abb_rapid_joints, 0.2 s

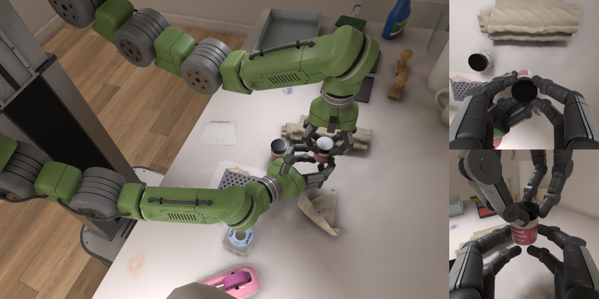R joints -16 10 40 43 83 -54 32, 677 145 76, 49 84 -22, 86 -51 0, 34, tips 18 -24 146, 18 26 147, -18 12 143, -18 -12 143. L joints -4 60 5 52 72 -161 -97, 682 153 129, 0 -1 -100, 99 13 0, 20, tips 19 18 145, 18 -18 145, -18 -16 145, -18 17 145. Torso joints 571. Camera 703 -299 736, -32 49 -81, 91 39 -12
T_ROB_R: MoveAbsJ [-15.6,9.8,40.4,43.4,83.2,-54.3,31.5], vmax, fine, tool0;
T_ROB_R: g_MoveTo 34.1;
T_ROB_R: Set_thumb [18.4,-24.2,146.5];
T_ROB_R: Set_index [18.4,25.9,146.7];
T_ROB_R: Set_middle [-18.4,11.8,142.9];
T_ROB_R: Set_ring [-18.4,-12.3,142.9];
T_ROB_L: MoveAbsJ [-4.1,60.2,5.0,52.1,71.8,-161.0,-96.6], vmax, fine, tool0;
T_ROB_L: g_MoveTo 20.5;
T_ROB_L: Set_thumb [19.0,18.5,144.9];
T_ROB_L: Set_index [18.4,-18.0,145.1];
T_ROB_L: Set_middle [-18.4,-15.7,145.2];
T_ROB_L: Set_ring [-18.4,16.7,145.1];
Set_torso [570.8];

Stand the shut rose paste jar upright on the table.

T_ROB_R: g_MoveTo 17.4;
T_ROB_R: Set_thumb [18.4,7.9,130.6];
T_ROB_R: Set_index [18.4,-18.9,122.5];
T_ROB_R: Set_middle [-18.4,-16.9,126.5];
T_ROB_R: Set_ring [-18.4,16.6,126.4];
T_ROB_L: MoveAbsJ [-4.1,60.2,5.0,52.1,71.9,-161.1,-96.5], vmax, fine, tool0;
T_ROB_L: g_MoveTo 5.8;
T_ROB_L: Set_thumb [17.5,-7.8,130.9];
T_ROB_L: Set_index [23.4,21.9,119.6];
T_ROB_L: Set_middle [-13.4,19.3,125.2];
T_ROB_L: Set_ring [-13.4,-20.3,124.0];
